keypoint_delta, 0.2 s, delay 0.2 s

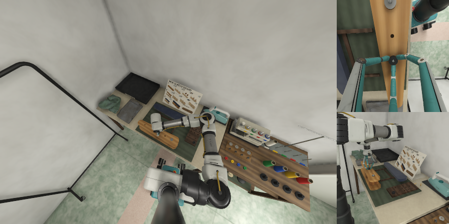R -97 1060 375, 0 100 0, -89 0 -46, 21, tips 0 -17 199, 17 7 199, -12 9 199. Base. Camera 1992, 0 87 49, 100 0 0

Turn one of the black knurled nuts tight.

R500500498491500481511500521t500518494i476490490m517487492 B500500500
